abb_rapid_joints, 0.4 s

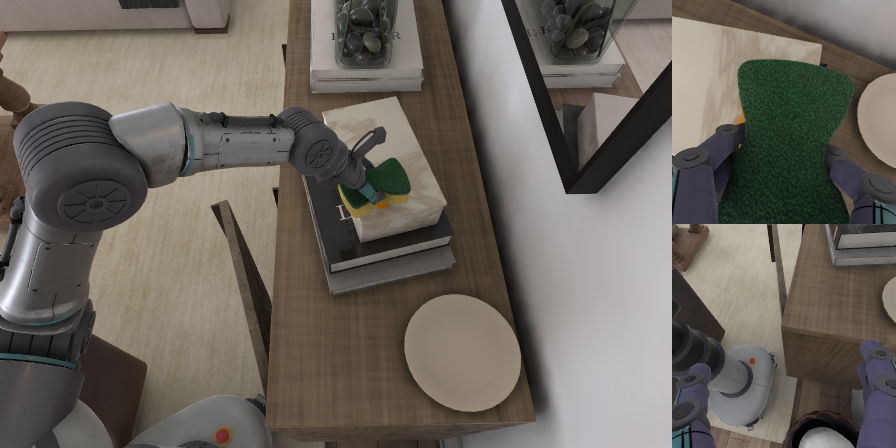R joints 142 34 42 102 -1 -58 4, 298 -48 235, -20 71 -68, 95 30 3, 83, tips 0 -50 96, 8 49 97, -8 49 97. L joints 153 17 -28 89 11 -25 71, 405 413 207, 53 22 -82, 39 -92 0, 27, tips 0 20 95, 8 -19 97, -8 -19 96. Torso joints 209. Camera 361 59 723, -2 49 -87, 100 2 -1
T_ROB_R: MoveAbsJ [142.2,34.1,42.3,102.1,-0.8,-58.4,4.0], vmax, fine, tool0;
T_ROB_R: g_MoveTo 83.2;
T_ROB_R: Set_thumb [0.0,-49.8,96.1];
T_ROB_R: Set_index [7.6,49.0,96.9];
T_ROB_R: Set_middle [-7.6,49.0,96.9];
T_ROB_L: MoveAbsJ [153.4,17.4,-28.1,89.2,10.9,-25.2,71.2], vmax, fine, tool0;
T_ROB_L: g_MoveTo 27.0;
T_ROB_L: Set_thumb [0.0,19.5,95.1];
T_ROB_L: Set_index [7.6,-18.9,96.6];
T_ROB_L: Set_middle [-7.6,-18.6,96.4];
Set_torso [209.3];

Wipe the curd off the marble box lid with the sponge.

T_ROB_L: MoveAbsJ [147.0,25.3,-27.1,80.1,10.1,-25.6,67.5], vmax, fine, tool0;
T_ROB_L: g_MoveTo 12.4;
T_ROB_L: Set_thumb [0.0,6.7,91.2];
T_ROB_L: Set_index [7.6,-7.8,93.6];
T_ROB_L: Set_middle [-7.6,-8.4,93.4];
